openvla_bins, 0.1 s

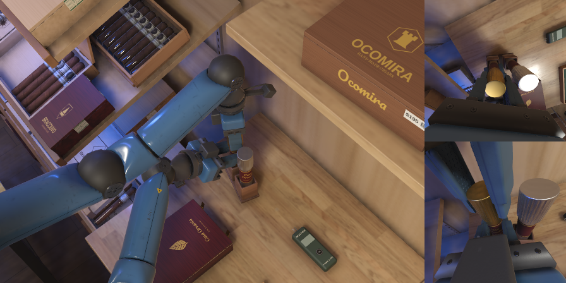R 59 25 1371, 80 -19 57, 52 70 -49, 29. L 53 -9 1320, 11 58 81, 10 80 -59, 36. Camera 1269, -7 -55 -83

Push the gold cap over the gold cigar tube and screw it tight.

128 128 128 128 128 128 54 128 129 129 130 127 129 73
